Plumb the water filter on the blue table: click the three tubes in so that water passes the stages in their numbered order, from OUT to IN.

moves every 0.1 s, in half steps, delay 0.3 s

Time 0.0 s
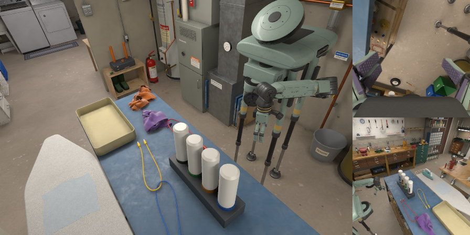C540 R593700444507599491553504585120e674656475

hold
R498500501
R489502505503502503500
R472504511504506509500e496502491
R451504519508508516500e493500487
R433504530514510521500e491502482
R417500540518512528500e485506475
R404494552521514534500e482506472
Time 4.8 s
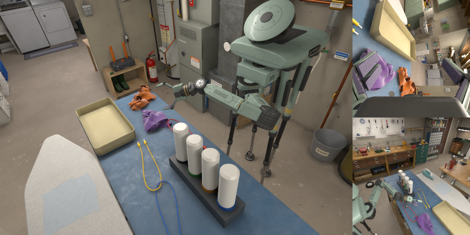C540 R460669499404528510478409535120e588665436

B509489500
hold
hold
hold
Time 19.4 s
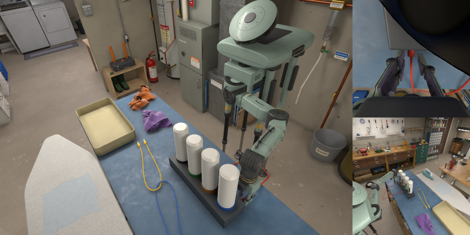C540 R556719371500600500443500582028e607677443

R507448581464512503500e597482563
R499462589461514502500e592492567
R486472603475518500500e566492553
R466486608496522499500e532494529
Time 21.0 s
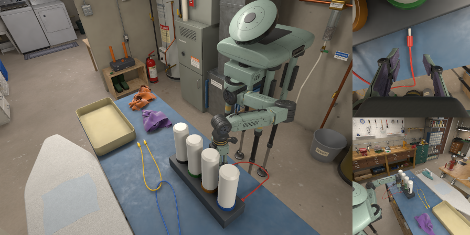C540 R534713414500600500472500596050e615668449

R500500500500500500472
hold
hold
hold
hold
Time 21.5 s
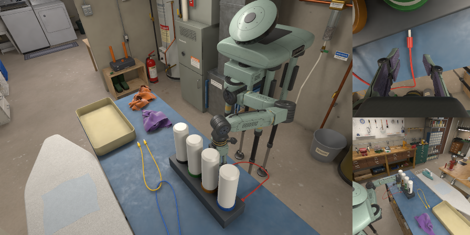C540 R533714413500600500472500596049e615668448

hold
R500502500
R500508500
R498518499500498500500
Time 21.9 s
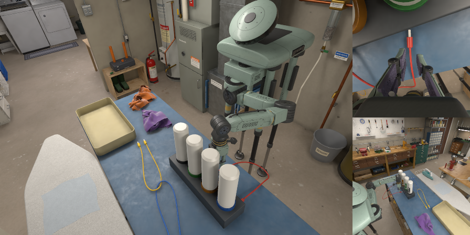C540 R534714413500600500472500596022e615668448

R492530494
R490540492502496499500
R490540492e494516493
R494536493501498502500e499512496
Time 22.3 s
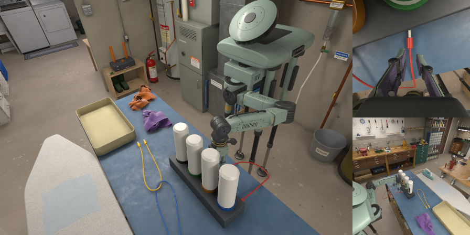C540 R533716413500600499471501596022e615670448

R497528497
R500522500
R500514500
R500508500
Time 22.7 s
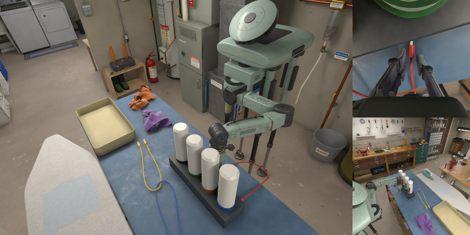C540 R531724412500600501470499595022e614673446

hold
hold
R500500500500500500478
hold
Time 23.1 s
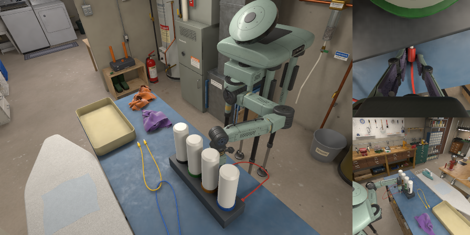C540 R531728411500600500469499595022e614675446

hold
hold
hold
hold
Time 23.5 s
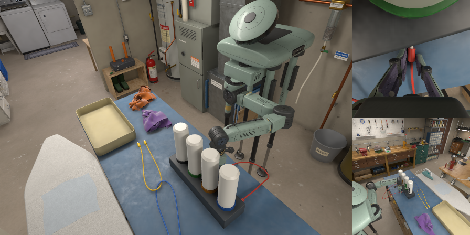C540 R531728411500600500469500595016e614675446

hold
hold
R500496500
R500484500
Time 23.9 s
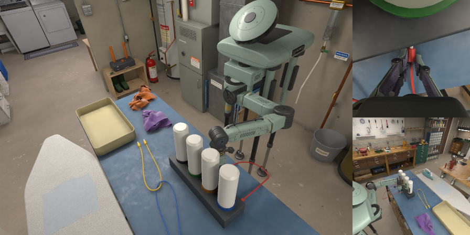C540 R531728411500600500469499595013e614675446

R500474500
R501468502
R500468500
R500482500
R500496500
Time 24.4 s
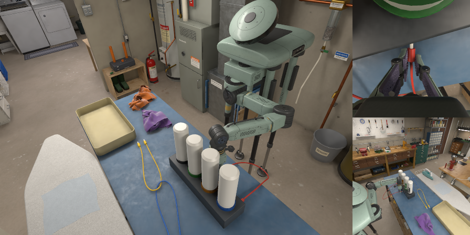C540 R531724411499600500469500595013e614674446

R500500500
hold
hold
R500500506
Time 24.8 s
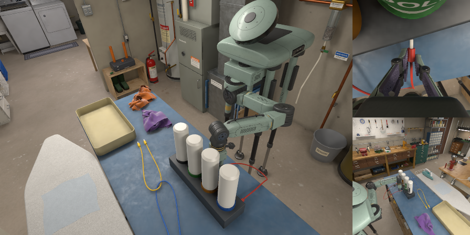C540 R531720412500600500469500595013e614672447

R502500514498500499500
R501500529496498499500e513490509
R500498541494498502500e522488515
R500494556493494504500e527488518
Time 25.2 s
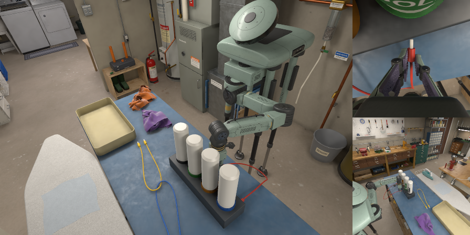C540 R531720413500600500469500595013e614672447

R494494566493486506500e525490516
R478496572497482505500e504484507
R462498574501478504500
R456502569504478501500
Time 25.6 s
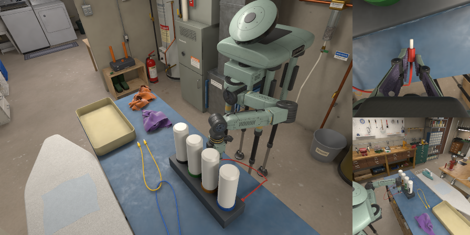C540 R531719423498600494465505594013e618670450

R457508563508480498500
R455512551510484497500e454488481
R458510536508488498500
R463508518506490498500
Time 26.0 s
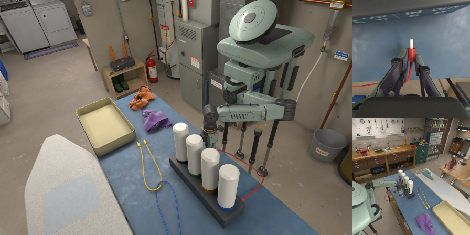C540 R523720438497600494451504587013e616666449

R468506504504494499500
R475502498
R485500500502500499500
R494500500
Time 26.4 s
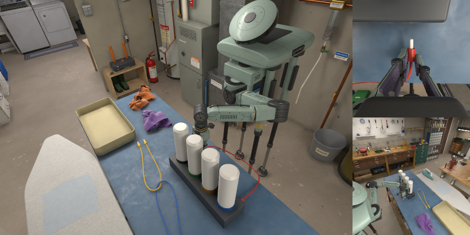C540 R515722445500600499443500582013e606665445

hold
hold
hold
hold
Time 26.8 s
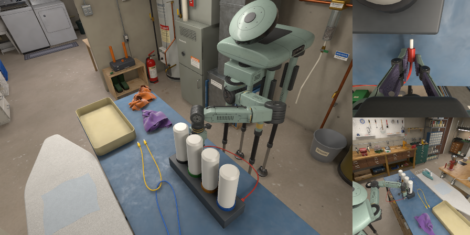C540 R512722445500600500443500582013e602665444

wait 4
R502498501
R502498501498500501500
R502500501
hold
R500502500
hold
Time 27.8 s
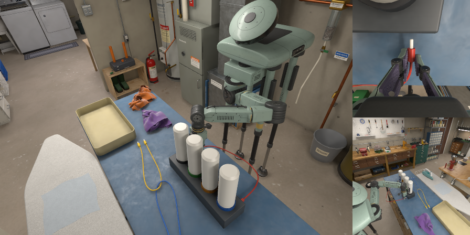C540 R512722445500600500443500582013e602665444

hold
R500500500500502500500
hold
hold
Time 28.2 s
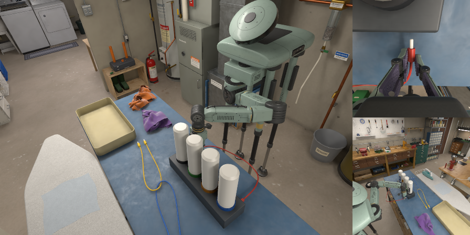C540 R512722445500600500443500582013e602665444

hold
R495502495496498507500
R487502491491498513500
R487502491494498510500
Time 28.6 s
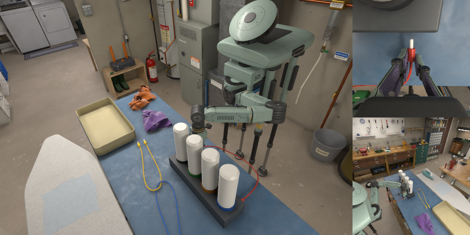C540 R512722445500600499444500583013e602665444

R490500492
R490500492
R490500492e487492499
R490500492
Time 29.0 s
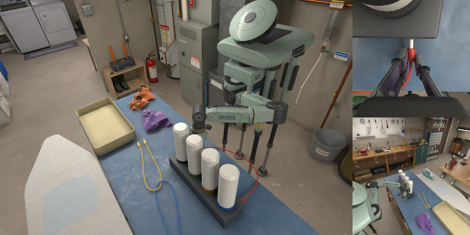C540 R510722443494600496443500582013e604666444

R487500491
R485500489
R487500489
R487500491
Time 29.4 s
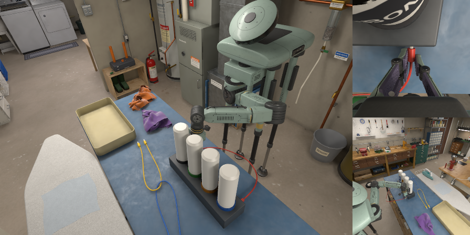C540 R508722442494600496443500582013e602665444

R485500489
hold
hold
R498500499
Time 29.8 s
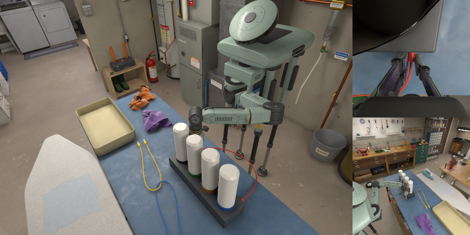C540 R506722441495600496443500582013e600666443

R502500499
R504500501
R505500503
hold
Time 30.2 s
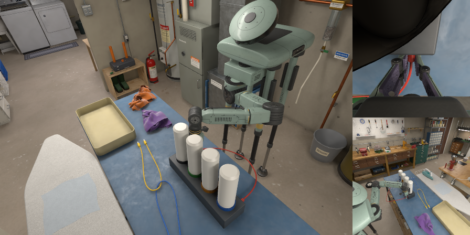C540 R505722440494600496443500582013e599666443

hold
R500500500500500500500
hold
hold
hold
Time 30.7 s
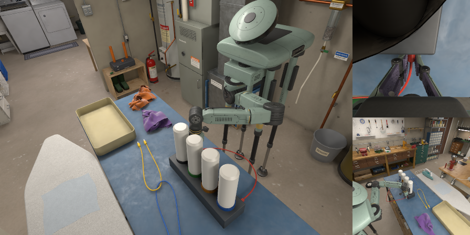C540 R506722440493600495443500582013e600666443

R502500499500500500515
hold
hold
hold
hold
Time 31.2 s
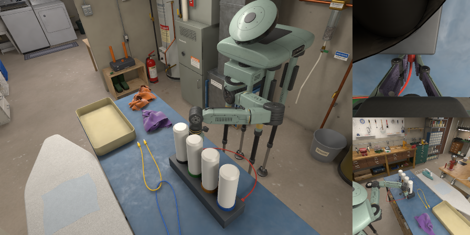C540 R506722440493600495443500582013e600666443

hold
R501496502
R508490506
R515478511499500498500
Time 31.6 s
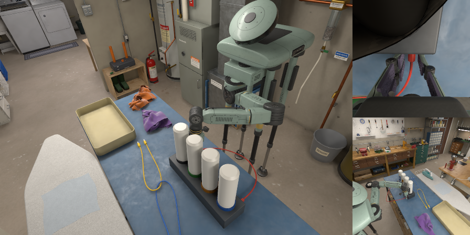C540 R506722440493600495443500582028e600666443

R521462517
R520452530498504501522
R514450554493516504500e519472518
R505452575486528508500e515472517
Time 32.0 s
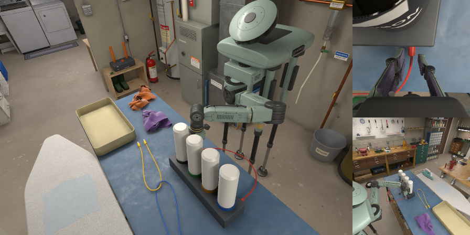C540 R508719442494600495443500582028e602665444

R492458587479536514500e512478513
R476464589474542517500e494494500
R456470584472548520500e463520479
R437476566477550516500
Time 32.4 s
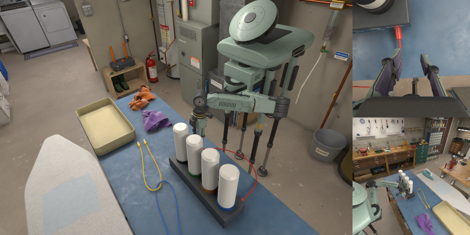C540 R510708455488599488455505589044e606660447

R417482545483554506500
R405486525485556498500
R401492509484556494500
R398498496484556494500e413502492
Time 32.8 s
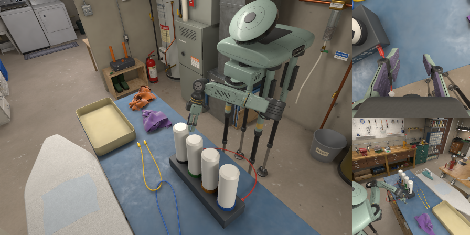C540 R499702472469592477489520597050e599660445

R398504490482556494500e418504497
R398510488483556490500e415508499
R400518489488554485500e406512504
R404524490494550477500e396510513
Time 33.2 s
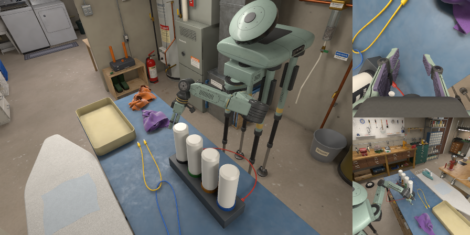C540 R477700473465591480531531590050e579660442

R410528488502546467500e382514523
R415532489506542461500
R417536493509538463500
R431536495509530471500e395514548
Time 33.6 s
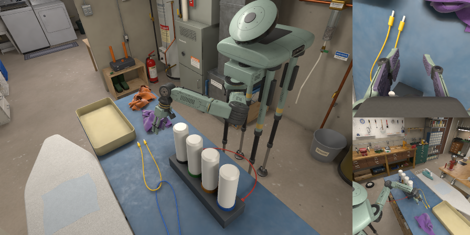C540 R456704471472595487568529568050e557661443

R443532494505522480500e421508546
R455526493501516489500e443514534
R470520495501510496500e468510521
R484514496e484508508
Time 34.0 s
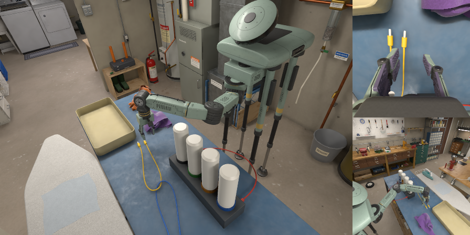C540 R439711469496600499588504548050e531666452

R495504497e496504501
hold
R500500500500502500500
hold
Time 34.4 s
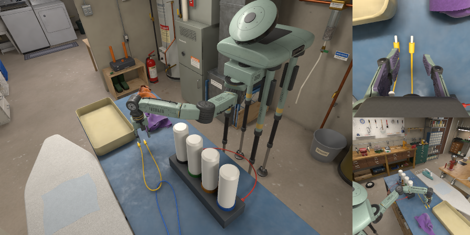C540 R433715469500600500591500542050e522668457

hold
R500508500500500500478
R502516499
R503526497
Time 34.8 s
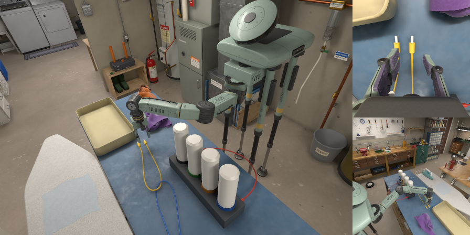C540 R433715469500600500591500541050e521668457

R503534497
R503536497
R501534498
R501526498e505508495
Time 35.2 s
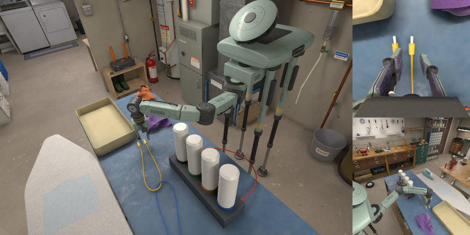C540 R434719468500600500591500541033e522670457

R500520500e503504497
R500514500e504500499
R500508500500502500500e502500499
R500502500e501506498
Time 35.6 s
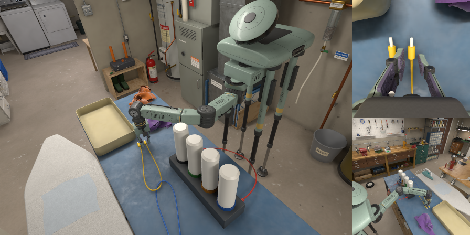C540 R434726468500600500591500541028e523673455

Re501506498
hold
R500502500500500500472
hold
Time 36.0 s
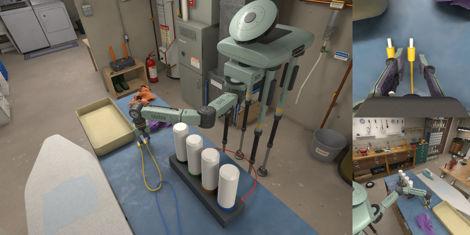C540 R434727468500600500591500541028e523674455

hold
hold
hold
hold
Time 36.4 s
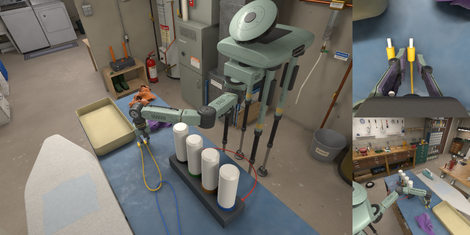C540 R434728468500600500591500541017e523674455

hold
R500498500
R500496500
R500486500
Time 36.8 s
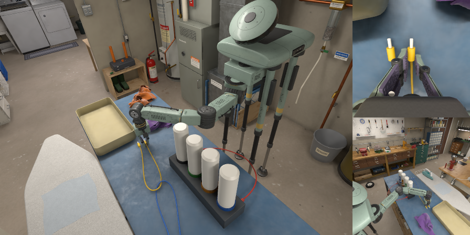C540 R434728468500600500591500541013e523674455

R500476500
R500468500
R500466500
R501478502
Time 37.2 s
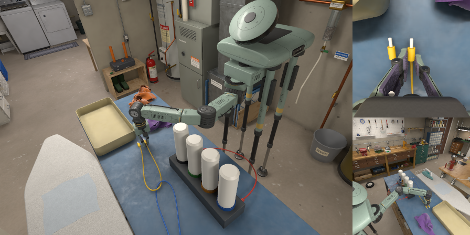C540 R434726468500600500591500541013e523674455

hold
R500500500
hold
R500500500500498500500
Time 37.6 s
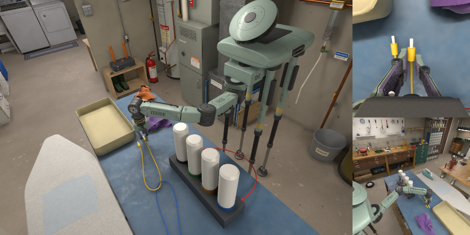C540 R434720468500600500591500541013e523671455

R500498500501496502500
R502494499499492502500e506490498
R504486501499484504500
R507480504498476507500
R511472503497466511500
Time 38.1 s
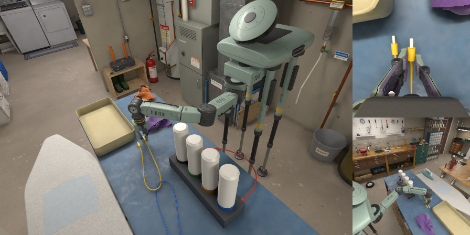C540 R434720468499600500590501543013e523671455

R517464502497460513500e540470485
R527454501496456518500e555460481
R536448497497456521500
R544442495498456523500
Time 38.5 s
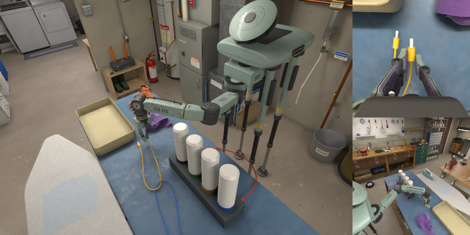C540 R436715469493600497579508561013e527668454

R546438494498458523500e568490474
R548436496498460523500e562496477
R549436499502460522500e553504480
R545432507507460519500e542500487
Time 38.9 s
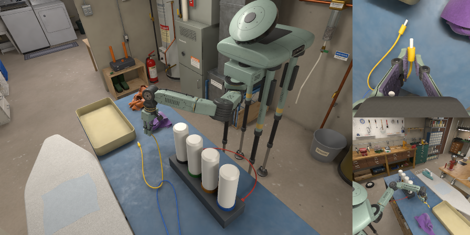C540 R445703468478597489552521583013e541659449

R540430512512458515500e536482497
R536432519516458514500e530470505
R533436524520458511500e525470508
R530440521521456511500
